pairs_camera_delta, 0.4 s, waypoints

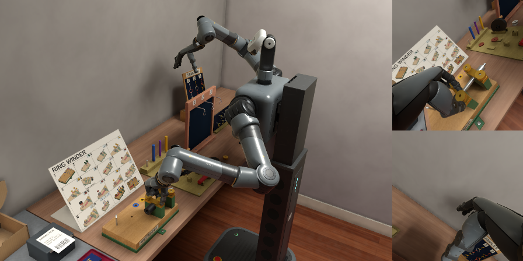R -53 -319 1962, -4 88 47, -85 -27 44, 96, tips 17 -13 122, 29 106 123, 6 107 125, -18 107 121. L -145 267 1490, 0 88 47, 66 36 -66, 11, tips 16 -27 123, 25 -64 125, 6 -45 64, -14 -43 56. Base. Camera 1069, 4 -88 -47

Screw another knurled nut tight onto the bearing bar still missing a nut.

R: position x=+0 y=+0 z=+0 thumb thumb_x=+0 thumb_y=+0 thumb_z=+0 | L: position x=-1 y=+8 z=+5 grip=-11 thumb thumb_x=+3 thumb_y=-15 thumb_z=-4 index index_x=-1 index_y=+14 index_z=-5 middle middle_x=+0 middle_y=+0 middle_z=+0 ring ring_x=+0 ring_y=+0 ring_z=+0 | base forward=+0 left=+0 turn_left=+0.0
